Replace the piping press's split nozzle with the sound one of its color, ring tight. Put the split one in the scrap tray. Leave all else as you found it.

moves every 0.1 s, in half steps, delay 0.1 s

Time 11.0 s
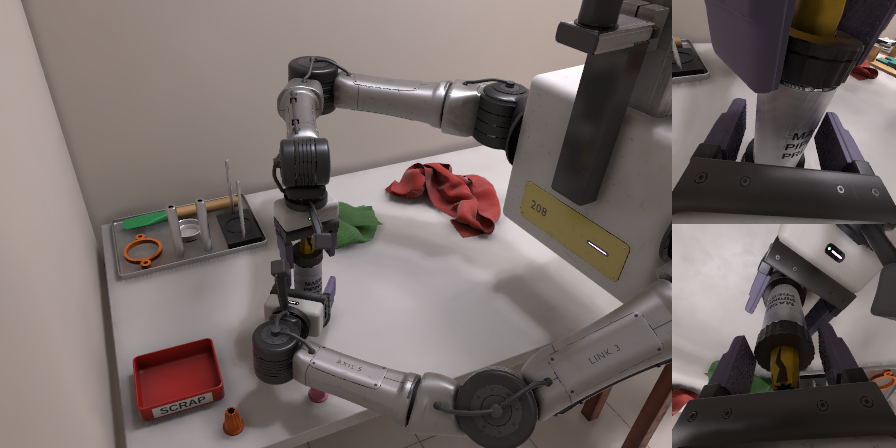C536 R489649436500600500411500455066e489605518 L489665439525507597597500475072e554656366

hold
R500500500500500500494 L500500500502500501488
hold
hold
hold
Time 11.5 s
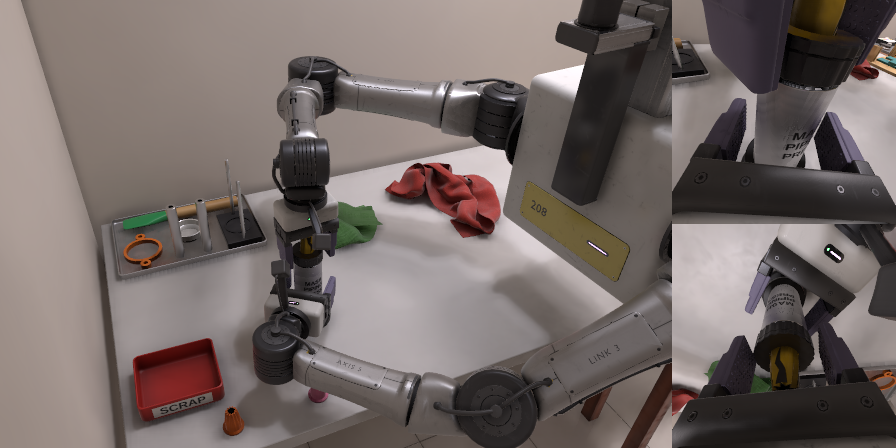C536 R489649436500600500411500455064e489605518 L489666439525507597597500475068e554657366

R501500498500500500482 L498500499500500500478
hold
R500500500
hold
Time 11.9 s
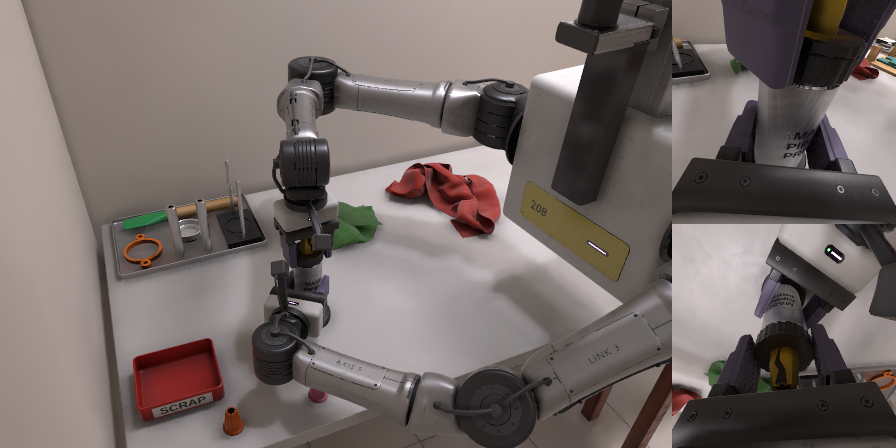C536 R489649436500600500410500455053e489605518 L489666439525507597597500475049e554657366

hold
L500498500
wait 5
L499496502
hold
hold
R500500500500488500500
R500500500500474500500 L500498500
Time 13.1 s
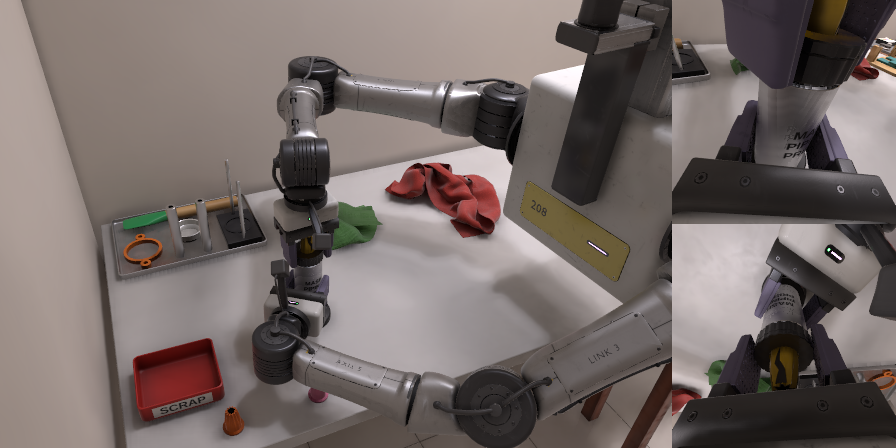C536 R489649436500600500411500455053e489605518 L489665439525507597597500475049e554656366

R501502498500454500500
R498502499500438500500e500496500
R498500499500416500500
R500500500500400500500
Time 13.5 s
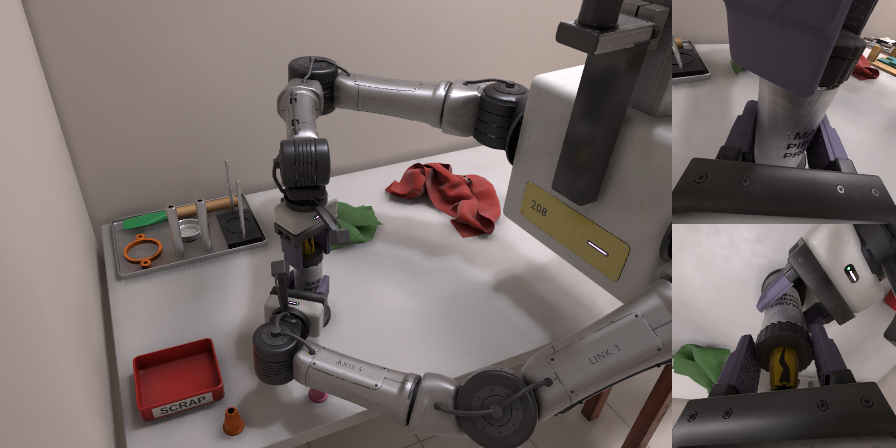C536 R489649436500600500433500426053e489605518 L489666439525507597597500475049e554657366

R500500500500390500500
R500500500500388500500e500502500
R498500499500390500500
R498500499500390500500
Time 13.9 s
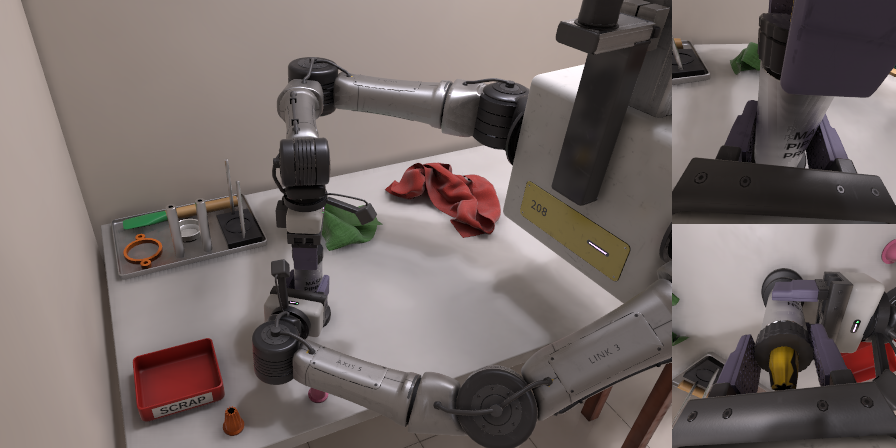C536 R489649436500600500504500400053e489605518 L489665439525507597597500475049e554656366

R500502500500390500500e500500500
R500500500500388500500
R500500500500388500500
R498500499500388500500
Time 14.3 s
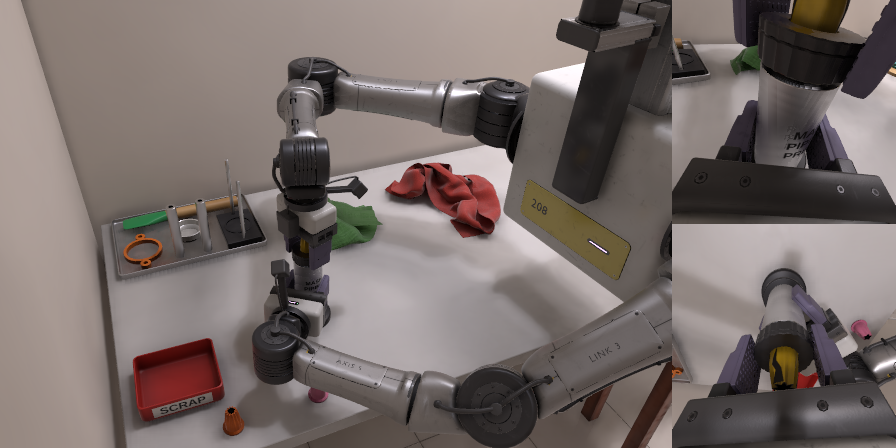C536 R489649436500600500574500433053e489605518 L489665439525507597597500475049e554656366

R500500500498388499500e502498501
R500500500498390499500
R500500500499390502500
R498500499499390502500
